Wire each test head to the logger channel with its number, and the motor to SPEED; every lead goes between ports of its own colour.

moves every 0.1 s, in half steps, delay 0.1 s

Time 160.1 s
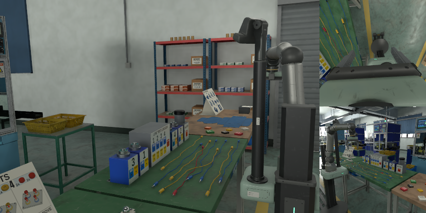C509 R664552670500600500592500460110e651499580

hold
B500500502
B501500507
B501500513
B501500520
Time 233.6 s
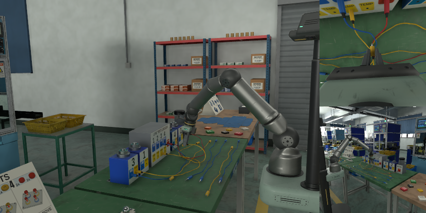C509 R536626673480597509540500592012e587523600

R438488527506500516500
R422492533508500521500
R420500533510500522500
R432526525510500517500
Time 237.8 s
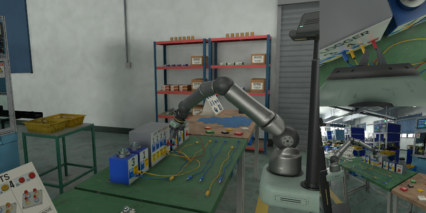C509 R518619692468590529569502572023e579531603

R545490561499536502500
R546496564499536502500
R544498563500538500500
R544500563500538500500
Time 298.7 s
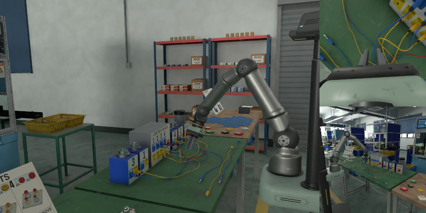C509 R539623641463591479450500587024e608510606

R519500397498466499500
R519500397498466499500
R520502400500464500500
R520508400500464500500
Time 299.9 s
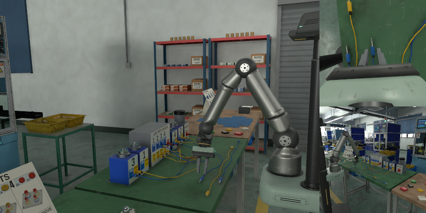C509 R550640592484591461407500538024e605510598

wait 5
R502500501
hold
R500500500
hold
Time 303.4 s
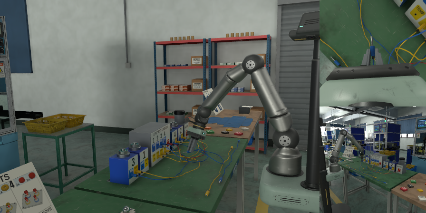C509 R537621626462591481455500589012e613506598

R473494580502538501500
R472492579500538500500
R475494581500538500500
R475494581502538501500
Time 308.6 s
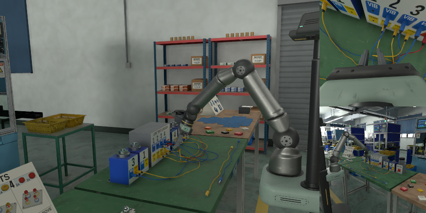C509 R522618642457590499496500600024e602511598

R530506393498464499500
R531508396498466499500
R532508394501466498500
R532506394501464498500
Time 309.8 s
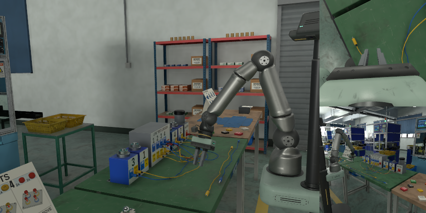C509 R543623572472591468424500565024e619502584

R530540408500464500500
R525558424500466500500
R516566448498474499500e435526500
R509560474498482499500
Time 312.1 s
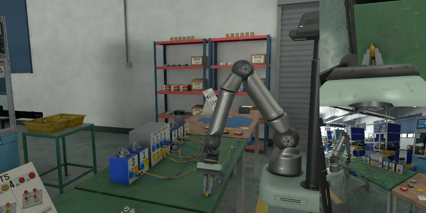C509 R550647551484591461408500538012e597512587

R492440508500512500500
R487426514500524500500
R479428523500534500500
R469438536500538500500
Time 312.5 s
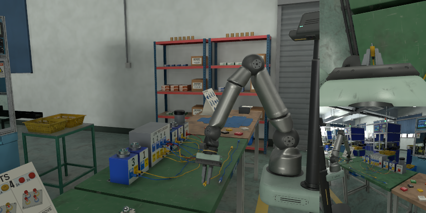C509 R548634553479591464414500550012e608506582

R457452547500538500500
R449470556500538500500
R447482562500538500500
R446490564500538500500
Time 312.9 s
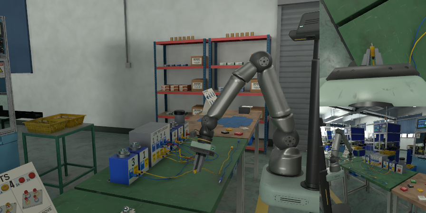C509 R538625564469591471432500573012e616503580

R445494565500536500500
R445498565500538500500
R447500566502538501500
R445500565502538501500
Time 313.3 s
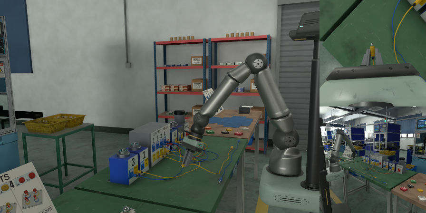C509 R526624579463591481456501590012e611505581

R447500566500538500500
R447500566500538500500e463518486
R448500564502536501500e460520482
R448502564502536501500e457524483
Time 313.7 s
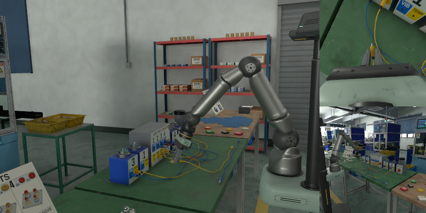C509 R514623594459591493483500599012e603508580

R447506566500538500500
R449510565500538500500
R451516561502538501500
R455532557501538503500
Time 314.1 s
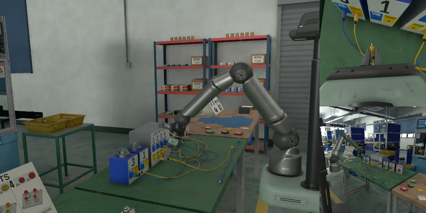C509 R503625608459591505512500599012e593515576

R461548548500536500500
R465552539500532500500
R466544527502524501500
R481526513502512501500
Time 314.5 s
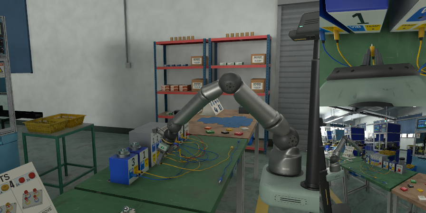C509 R494635618461591515537500593012e580526573

R494508504
hold
hold
R486500507
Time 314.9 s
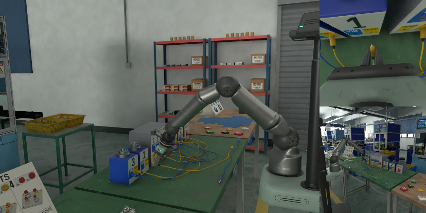C509 R492637619462591517540499592012e577529572

R474498515
R469500515
R473500512
R478500510499500502500
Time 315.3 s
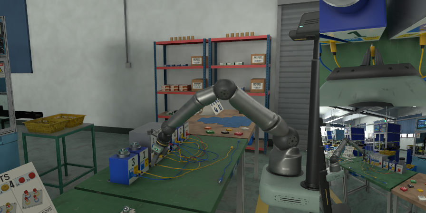C509 R487637621462591517540499592012e574532573

R483500508
R484498506
R482500507503500503500
R478498510
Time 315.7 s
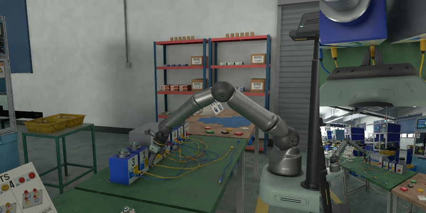C509 R483637623462591517540500592012e572535574

R475498511502500505500
R481498509
hold
R491498505502500505500e501500494
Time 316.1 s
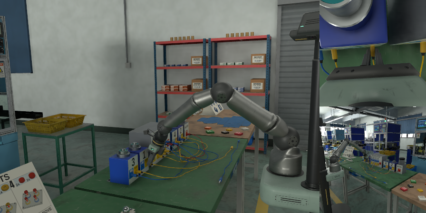C509 R482637623462591517540500592012e571536574

R502498501501500503500e502496490
R504498500e502496495
Re503498499
hold
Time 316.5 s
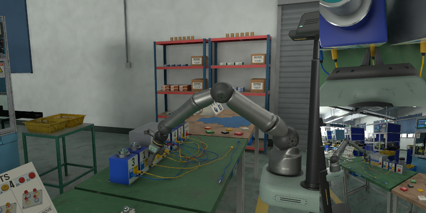C509 R482637623461590517540500592012e571536573

hold
R504498500501502498512
hold
hold
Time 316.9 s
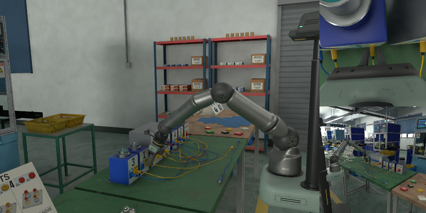C509 R483637623461591517541500591024e571536573

hold
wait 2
R513472501500502500500
R528444506500508500500
R550440524500518500500
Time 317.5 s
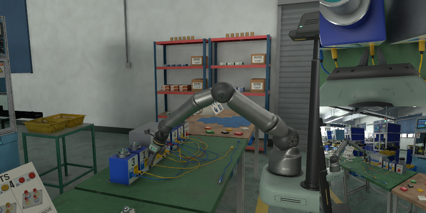C509 R484635623462591518541500591024e572535572

R566454544498524499500
R577470558498526499500
R584486563500528500500
R584496561501528498500
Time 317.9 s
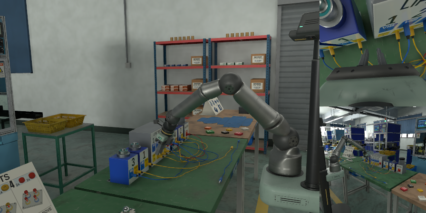C509 R498624632465591523555500583024e581525571

R586498562501528498500
R585500564500528500500
R585500564500528500500
R587500565500528500500e511490509
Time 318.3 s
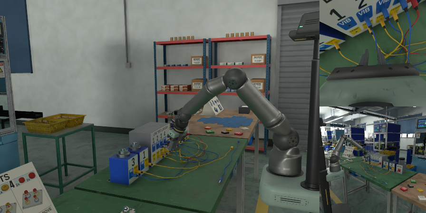C509 R517623646470591530572500569024e586520573

R586500562501528498500e509492510
R584500561501526498500e508492517
R585500564500528500500
R586500562500528500500
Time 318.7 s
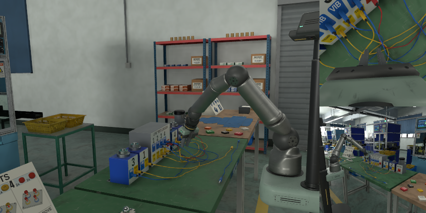C509 R536623660478591536585500553024e589518577

R586500562501528498500
R586500562501528498500
R586502562500526500500
R586500562500526500500
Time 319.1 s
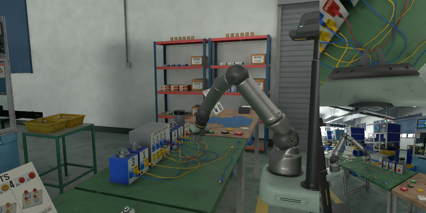C509 R555623674486591540594500533024e590517583

R588500563500528500500
R587500560500528500500e492510534
R587500560501528498500e491514535
R584500561501528498500e495514541
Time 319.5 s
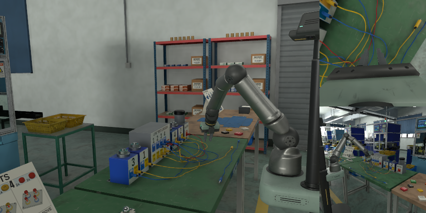C509 R575624688494591541599500513024e590518591

R586500562500528500500e495514546
R587500560500526500500e495516550
R587502560500526500500
R585508559500528500500
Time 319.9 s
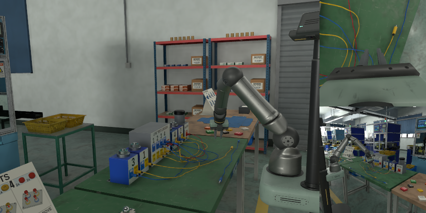C509 R594624702503591542600500492024e589521601

R583516559500528500500
R575536553503528499500
R564556543503526499500
R541564527500520500500
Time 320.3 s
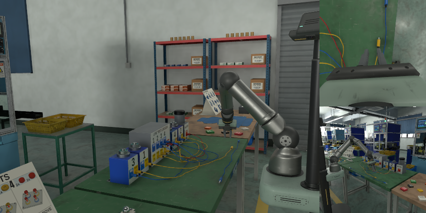C509 R612628714512591540596500471024e588527615

R523558512500514500500
R508534506500508500500
hold
hold
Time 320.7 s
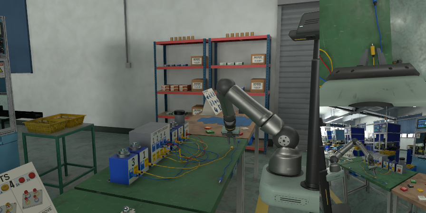C509 R618640719517591538591500460024e587535624

R499500497
R500504500
R500516500
R500530500e495516511
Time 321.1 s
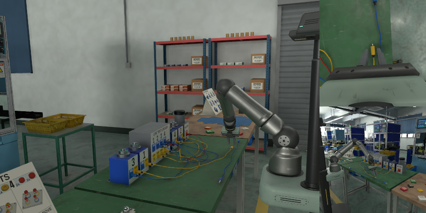C509 R618640718517591538591500460024e586535625

R500532500
R500526500
R500514500
hold
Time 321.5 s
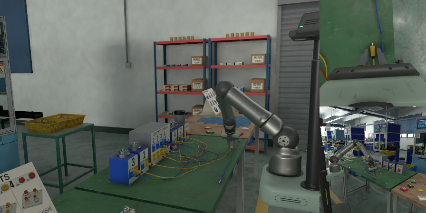C509 R618646719517591538591500460024e586538627

R500500500
R500500500500500500476
hold
hold
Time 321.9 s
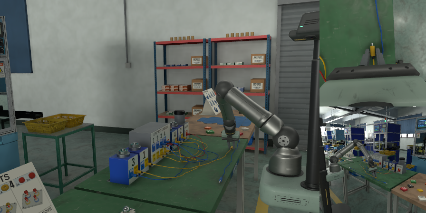C509 R618647718517591538591500460012e586539627

hold
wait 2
R498466499500496500500
R493432497500490500500
R486408492500482500500
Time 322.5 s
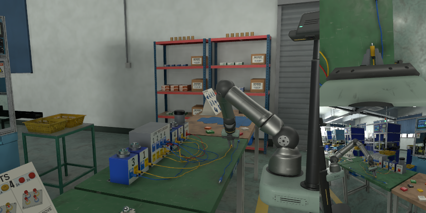C509 R618642718516591539592500462012e586537626

R479402488500474500500
R464406478500470500500
R447418466500470500500e519450432
R431440454500472500500
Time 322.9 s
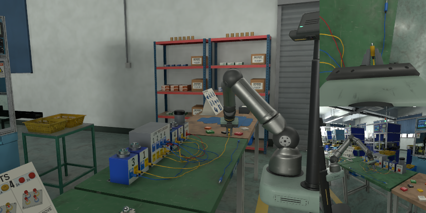C509 R611621714508591542598500481012e593524615

R417462446500472500500
R412480442500472500500
R409494438500470500500
R409500438500470500500
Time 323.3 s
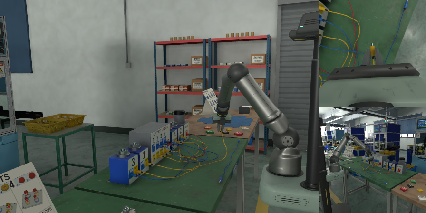C509 R593613702499591543600500503012e595516600

R407500439498470499500
R407500437498470499500
R409500438500472500500e501494463
R409500438499472502500e497496466
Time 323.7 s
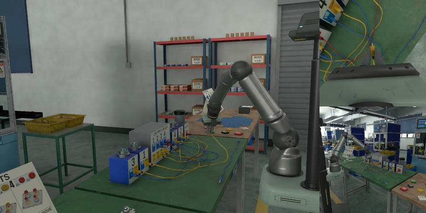C509 R573613688490591541597499526012e597513590

R407502437499470502500
R410500436500470500500
R408500435500470500500
R407500437500470500500
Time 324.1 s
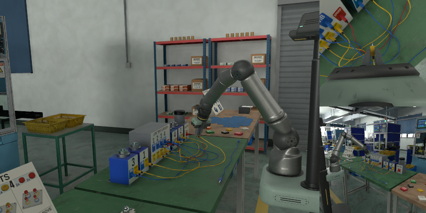C509 R552614674481591537588499547012e597512583

R409500438500470500500
R410500436499470502500
R410500436499472502500
R410506436500472500500e477516483
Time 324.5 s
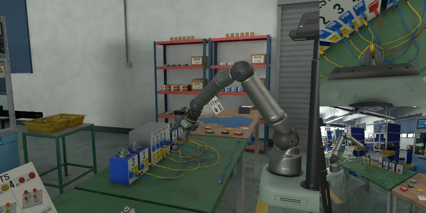C509 R532614660472591532575500566012e595513580

R410514436500470500500e471520487
R415530441500470500500
R425550447499470502500
R443574460499470502500
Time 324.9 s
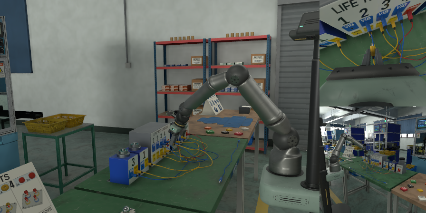C509 R513619646467591525559499581012e589517577

R462588477499472502500
R469582491500478500500
R470560500500484500500
R482532501
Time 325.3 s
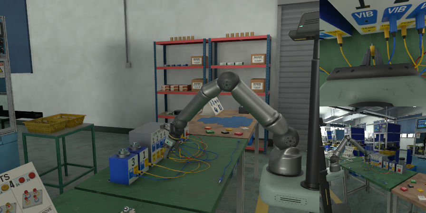C509 R504636641462591518542499591012e581525585

hold
R500498500
hold
hold
R488500508
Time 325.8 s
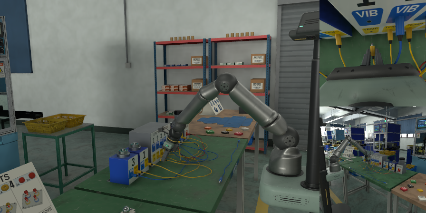C509 R502639641462591517540500591012e579527588

R475500513
R469500515
R475500511
R480500511
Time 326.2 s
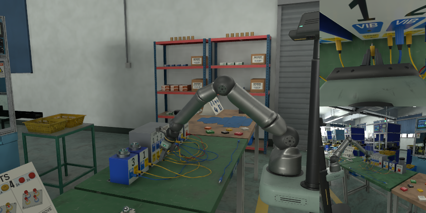C509 R498638644462591517540500591012e576530588

R483500508
R483498508
R483498508501498503500
R480500511502500505500
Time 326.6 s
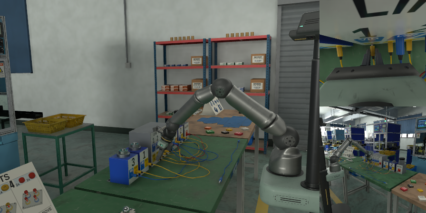C509 R494639645462591517540500591012e574533589

R478500510e491512500
R483498510502500505500e495508498
R485498509e497504501
R494498504503500503500e502498501
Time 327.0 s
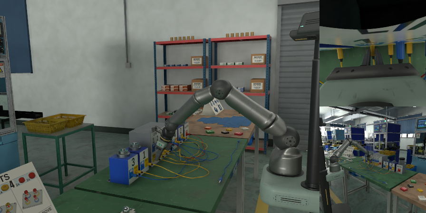C509 R492639646461591516540501592012e573534589

R504498500503500499500e503494497
hold
R507498499500502500500
hold
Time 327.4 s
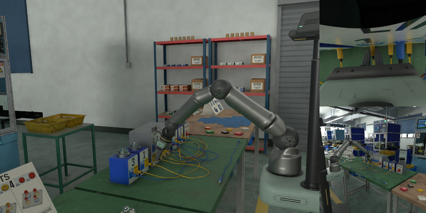C509 R492639646461591517540500592012e573534589

hold
R507498499498500499512
hold
R503498499
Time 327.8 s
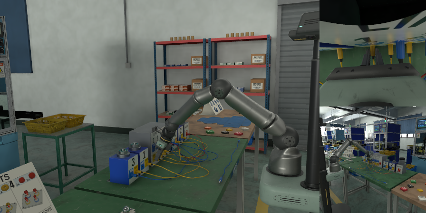C509 R493639646461591517540500592024e573533589

R498502499501500498500
R500502500
hold
hold
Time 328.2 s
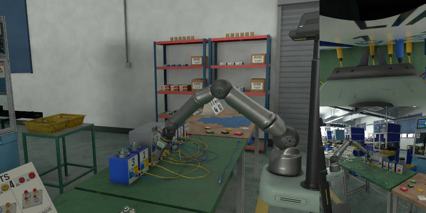C509 R493638646462591517540500592024e573534589

R501494498
R511472494500494500500
R524448486500486500500
R536440472499476502500
